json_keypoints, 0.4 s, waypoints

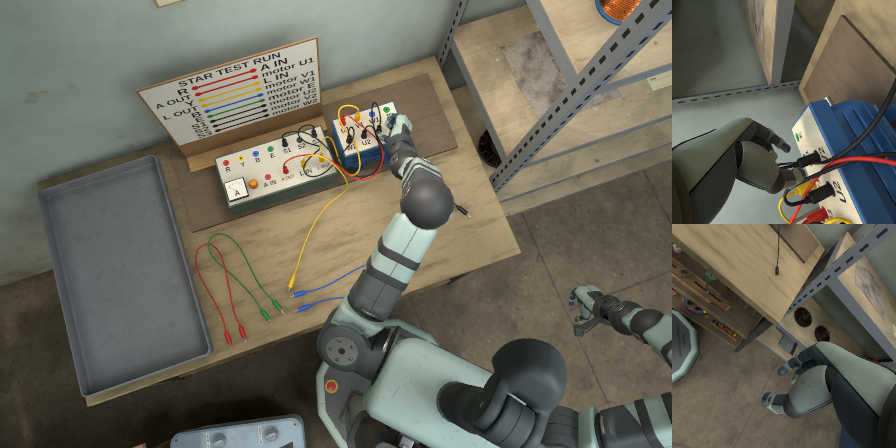R 382 -256 971, -29 -16 -94, 80 49 -34, 17, tips 12 19 104, 13 60 105, 6 36 62, -8 34 55. L 595 354 1014, 15 69 -71, -98 19 -2, 16, tips 13 -19 105, 13 -59 105, 5 -37 63, -9 -34 55. Base. Camera 39 218 2268, 21 11 -97, 44 -90 0
{"right": {"points": [417.1, -236.6, 1084.3, 367.3, -265.5, 977.4, 396.8, -247.4, 965.1], "thumb": [12.4, 18.8, 104.3], "index": [12.9, 60.1, 105.2], "middle": [5.7, 36.2, 62.2], "ring": [-8.1, 33.6, 55.0]}, "left": {"points": [577.1, 271.3, 1099.6, 577.4, 357.1, 1013.8, 612.7, 350.3, 1014.6], "thumb": [12.7, -19.4, 104.5], "index": [12.7, -59.1, 105.3], "middle": [5.2, -36.8, 62.6], "ring": [-8.5, -33.6, 55.1]}, "base": [0.0, 0.0, 0.000]}

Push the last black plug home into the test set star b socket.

{"right": {"points": [416.9, -237.0, 1084.2, 367.2, -265.8, 977.2, 396.5, -247.8, 965.0], "thumb": [12.5, 18.7, 104.4], "middle": [5.7, 36.3, 61.8], "ring": [-8.1, 33.5, 55.1]}, "left": {"points": [570.0, 240.8, 1124.1, 569.8, 326.7, 1038.3, 606.0, 319.7, 1039.1], "thumb": [12.8, -18.4, 104.5], "index": [12.6, -59.8, 105.3], "middle": [5.2, -36.7, 62.3], "ring": [-8.3, -33.4, 55.1]}}
